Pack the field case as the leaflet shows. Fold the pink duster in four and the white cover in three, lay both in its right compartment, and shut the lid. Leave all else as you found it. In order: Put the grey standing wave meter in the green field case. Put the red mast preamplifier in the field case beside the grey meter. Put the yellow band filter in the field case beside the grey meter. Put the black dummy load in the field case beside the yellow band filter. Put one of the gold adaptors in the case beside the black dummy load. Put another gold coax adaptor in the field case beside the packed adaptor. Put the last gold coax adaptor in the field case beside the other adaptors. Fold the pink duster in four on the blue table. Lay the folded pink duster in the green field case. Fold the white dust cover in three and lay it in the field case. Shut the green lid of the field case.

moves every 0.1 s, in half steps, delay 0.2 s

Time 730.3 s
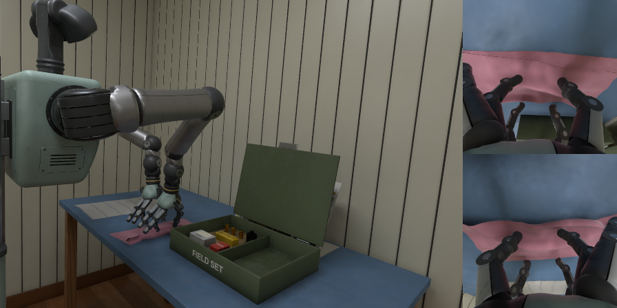C506 R442609536490599511427500432059t500461645i523603629m500537647r477603629e481488479 L426608552511599489573500569058t500539645i523398629m500463647r477397629e356506585

R499518498 L498518499
R499512498 L499512498
R499514498t500501500 L499510498
L499510498
Rm500499501 Lt500499500
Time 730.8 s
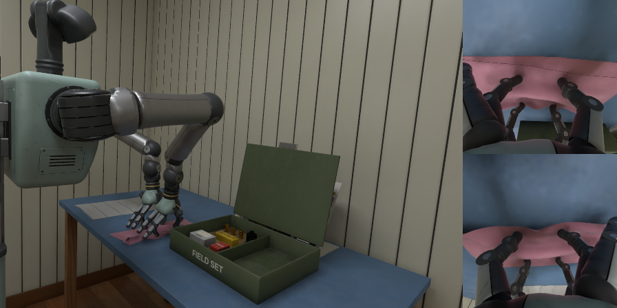C506 R442612536490599512427500432059t500461645i523603629m500537646r477603629e481491480 L426612552511599489573500569058t500539645i523398629m500463646r477397629e357508585

Rt500503500m500495501r500499501
Rt500507499i500497503m500489499r500495504 L499510498
Rt500511499i500493506m500484498r500494505
Rr500494505
Ri500493505m500493500r500494505 Lt500499500m500501502
Ri500494505m500498501r500494505
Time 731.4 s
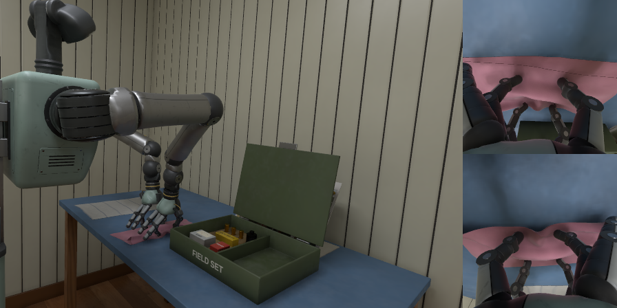C506 R442612537490599513427502432043t500465644i523598634m500526644r477598633e481491480 L426612552511599489573500569058t500539645i523398629m500462646r477397629e357508585

Ri500494504m500501501r500493505 Lt500499500
Rm500502502r500497502
Rt500503501i500499500m500503502r500501499
Rt500504501m500502502 L499510498t500498500m500502501
R500506492t500507499i500500499m500497500r500500499 L498506499t500495500m500505500
